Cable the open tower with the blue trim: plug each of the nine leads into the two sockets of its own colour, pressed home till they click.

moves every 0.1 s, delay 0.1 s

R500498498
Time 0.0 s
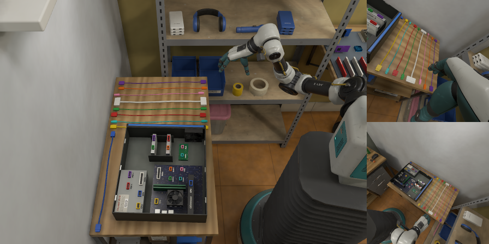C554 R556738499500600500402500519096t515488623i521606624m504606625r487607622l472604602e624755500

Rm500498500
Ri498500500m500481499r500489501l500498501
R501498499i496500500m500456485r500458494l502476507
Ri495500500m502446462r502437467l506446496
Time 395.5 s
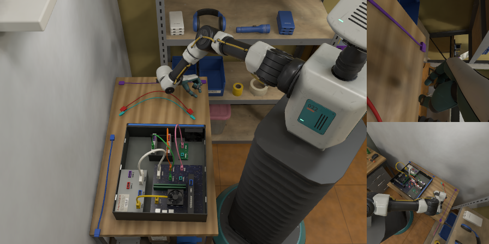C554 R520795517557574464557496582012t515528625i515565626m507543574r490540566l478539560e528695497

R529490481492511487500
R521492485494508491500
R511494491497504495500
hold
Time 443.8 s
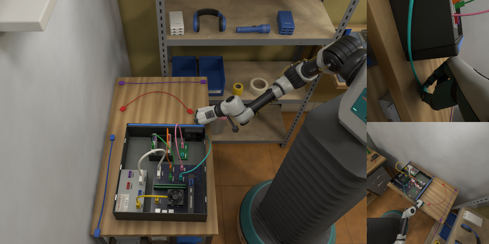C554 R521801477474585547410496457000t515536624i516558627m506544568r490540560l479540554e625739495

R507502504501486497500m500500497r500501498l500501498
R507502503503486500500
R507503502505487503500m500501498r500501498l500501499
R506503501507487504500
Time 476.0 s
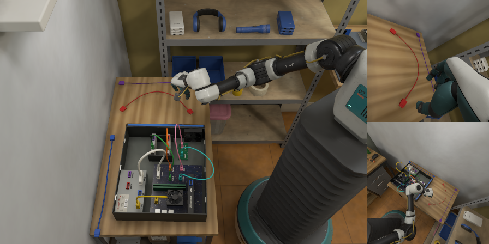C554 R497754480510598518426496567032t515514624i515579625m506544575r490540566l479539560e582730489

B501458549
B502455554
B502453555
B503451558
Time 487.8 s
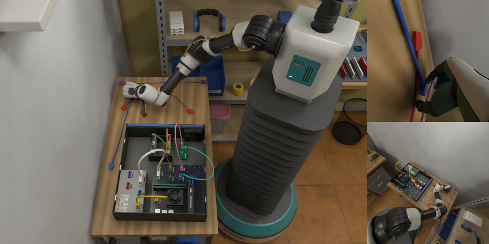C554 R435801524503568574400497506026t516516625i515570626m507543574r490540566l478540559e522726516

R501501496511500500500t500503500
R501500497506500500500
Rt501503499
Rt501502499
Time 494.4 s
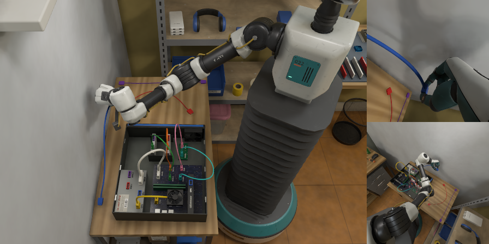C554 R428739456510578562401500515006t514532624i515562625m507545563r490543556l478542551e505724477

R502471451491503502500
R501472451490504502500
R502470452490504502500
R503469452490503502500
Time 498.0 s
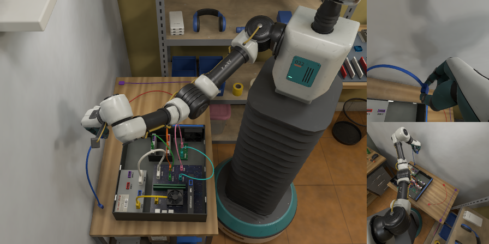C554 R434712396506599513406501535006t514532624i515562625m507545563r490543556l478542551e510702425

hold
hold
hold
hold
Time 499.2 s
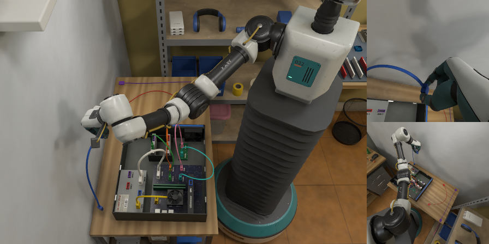C554 R434712396506599513406501535006t514532624i515562625m507545563r490543556l478542551e510702425

hold
hold
hold
hold
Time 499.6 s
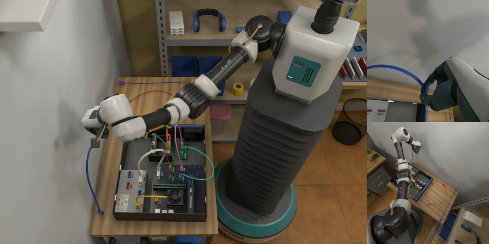C554 R434712396506599513406501535006t514532624i515562625m507545563r490543556l478542551e510702425

hold
hold
hold
hold
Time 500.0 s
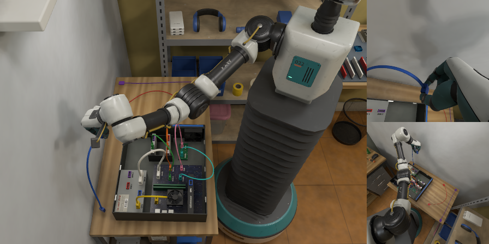C554 R434712396506599513406501535006t514532624i515562625m507545563r490543556l478542551e510702425

hold
hold
hold
hold
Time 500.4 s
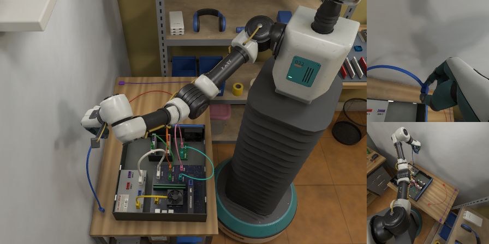C554 R434712396506599513406501535006t514532624i515562625m507545563r490543556l478542551e510702425

Rt502516495i503485495
Ri503484495
Rt502517495
hold
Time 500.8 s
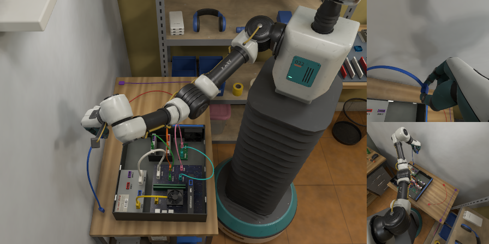C554 R434712396506599513406501535006t514532624i516562626m507545563r490543556l478542551e510702425

hold
hold
B502505496
B505512489
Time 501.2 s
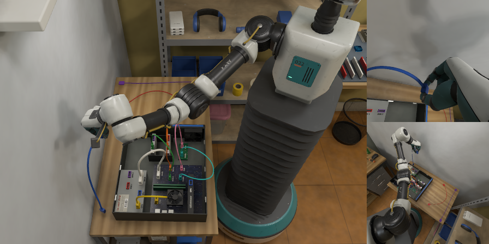C554 R434712396506599513406501535006t513533624i516562626m507545563r490543556l478542551e510702425

B509521481
B513530474
B516538468
B520544462
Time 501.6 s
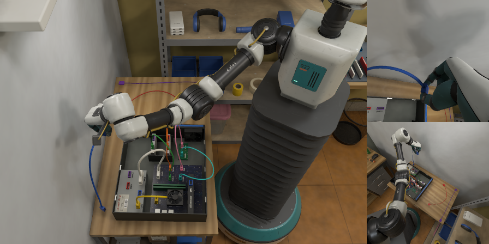C554 R437712399506599512409501541006t513533624i516562626m507545563r490543556l478542551e514702423

B523550457
B526555451
Rt504516495 B527560447
B529562445
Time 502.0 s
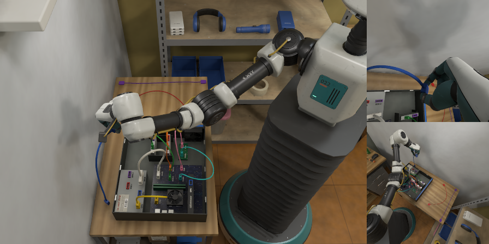C554 R445712403508599512415501552006t514533624i516562626m507545563r490543556l478542551e524702417

B530565443
B531566441
B531567441
B531565442
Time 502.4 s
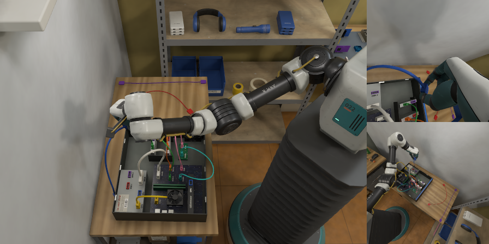C554 R455711407510599510425501566006t515533625i516562626m507545563r490543556l478542551e535701408

B530563444
B528560446
B526556451
B523551456
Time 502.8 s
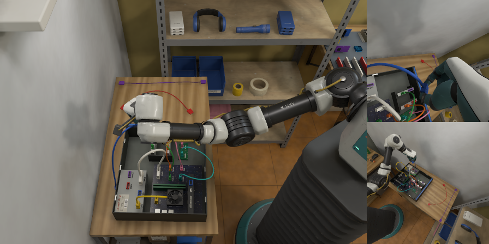C554 R465712408511599509436501577006t515533625i516562626m507545563r490543556l478542551e545701397

B520546460
B517538466
B514531473
B510523480
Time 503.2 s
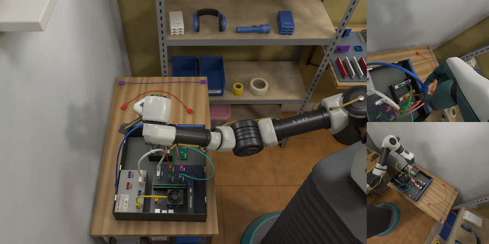C554 R473711408512599507445501583006t515533625i516562626m507545563r490543556l478542551e551702388

B506514487
hold
hold
hold
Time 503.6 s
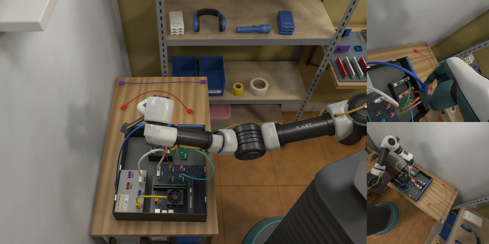C554 R475712408512599507447501585006t515533625i516562626m507545563r490543556l478542551e553702385

hold
hold
hold
hold
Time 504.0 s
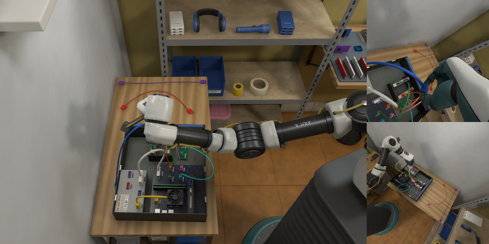C554 R475712409512599507447501585006t515533625i516562626m507545563r490543556l478542551e553702385

hold
hold
R504503495500502503500
R506509488499505507500
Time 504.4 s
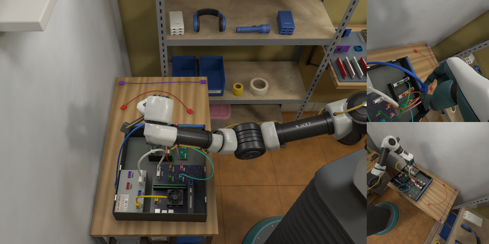C554 R475712408512599507447501585006t515533625i516562626m507545563r490543556l478542551e553702385

R510517481498509512500
R513521477497512516500
R519526475496514518500
R525528475494516520500
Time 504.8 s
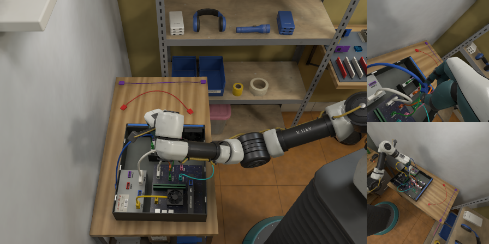C554 R478720400494600503460495591006t515533625i516562626m507545563r490543556l478542551e558712383

R530529477492517521500
R533529479491517520500
R533531485492514516500t502519493i502480492
R531534490495510512500t502522492i503477491
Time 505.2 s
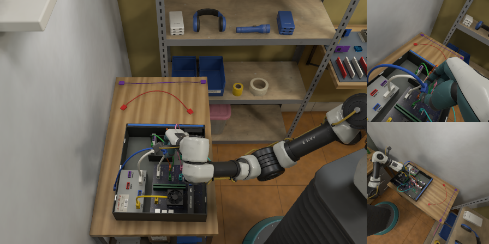C554 R489732391467594497484497599006t515533625i516562626m507545563r490543556l478542551e573730381

R529536495498507508500t503521492i504479492
R529537497500505506500t502516495i503484495
R530535499500505506500
R532534500500505506500
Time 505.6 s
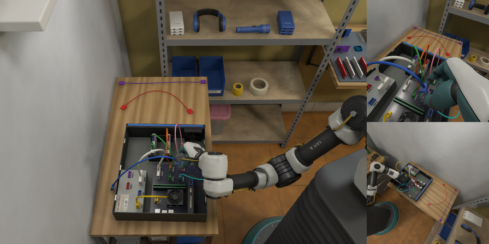C554 R500747390456590498493499600005t514533624i516562626m507545563r490543556l478542551e589743381

R532530500499504506500i502483494
R530525501499504505500
R524518501499503504500
R518512501500502503500
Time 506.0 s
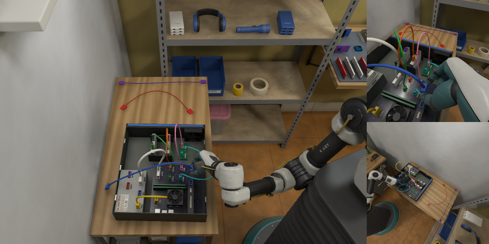C554 R512760391449586500500500600006t514533624i516562626m507545563r490543556l478542551e607750382

R509505500
R504501500500501500500
hold
hold
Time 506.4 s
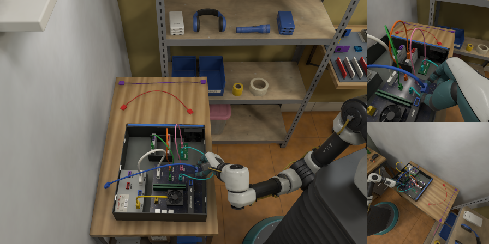C554 R516762391447585500501500600006t514533624i516562626m507545563r490543556l478542551e613752383

R500498499
hold
hold
R498506498500500501500
